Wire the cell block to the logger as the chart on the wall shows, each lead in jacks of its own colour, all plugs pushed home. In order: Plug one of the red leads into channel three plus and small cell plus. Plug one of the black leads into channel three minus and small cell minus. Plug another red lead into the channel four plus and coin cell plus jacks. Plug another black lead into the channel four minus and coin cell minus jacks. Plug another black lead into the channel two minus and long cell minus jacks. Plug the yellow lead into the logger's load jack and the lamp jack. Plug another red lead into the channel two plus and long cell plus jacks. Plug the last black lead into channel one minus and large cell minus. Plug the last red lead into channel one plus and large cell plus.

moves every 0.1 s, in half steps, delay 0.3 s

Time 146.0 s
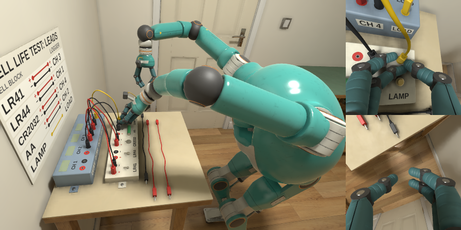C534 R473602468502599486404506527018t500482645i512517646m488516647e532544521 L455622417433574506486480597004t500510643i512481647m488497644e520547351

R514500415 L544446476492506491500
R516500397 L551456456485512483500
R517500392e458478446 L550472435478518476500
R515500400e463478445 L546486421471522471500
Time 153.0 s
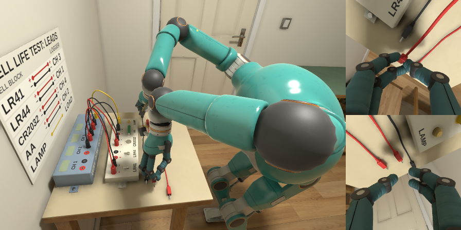C534 R482614424489582557405475518018t500482645i512517646m488516647e506536457 L496619344496599485573513567000t500508644i512487647m488501643e542538296

L501498502512498504500
R499500503 L501498502504500500500
hold
hold
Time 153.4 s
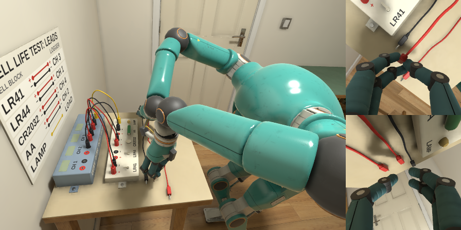C534 R483618420485566574406467511018t500482645i512517646m488516647e506542440 L495617345487598512568500573000t500508644i512487647m488501643e553542285

hold
R497516511502500499500
R494532522e494512506
R494540525499502498500
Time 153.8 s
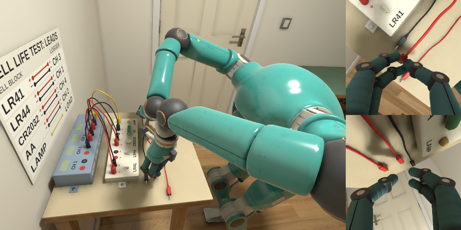C534 R483618420485566574406467511018t500482645i512517646m488516647e506542440 L496617346487598514568499573000t500508644i512487647m488501643e553542284

R494540522499502498500
R497532514
R499522503
R500512500
